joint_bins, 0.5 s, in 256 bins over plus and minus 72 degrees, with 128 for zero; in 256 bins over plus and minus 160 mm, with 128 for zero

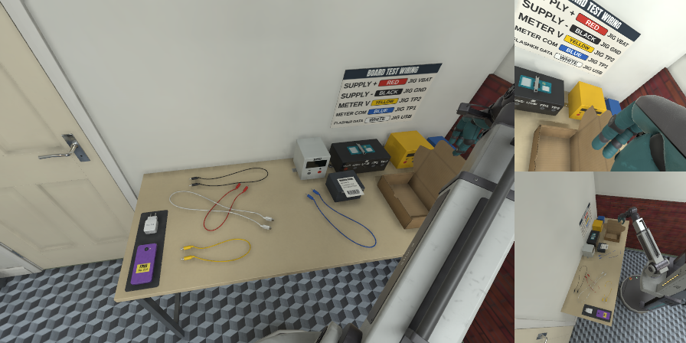R joints 41 117 93 9 -81 -14, 540 -372 426, 0 0 -100, 90 -43 0, 36, tips 15 22 122, 21 73 123, 4 73 123, -12 73 120, -27 73 107. Torso joints 688. Base. Head 0 46. Camera 33 169 849, 69 0 -72, 0 -100 0

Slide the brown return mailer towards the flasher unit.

128 128 128 128 128 128 98 128 128 128 128 128 128 128 128 128 128 128 128 128 128 128 128 121 56 128 128 128
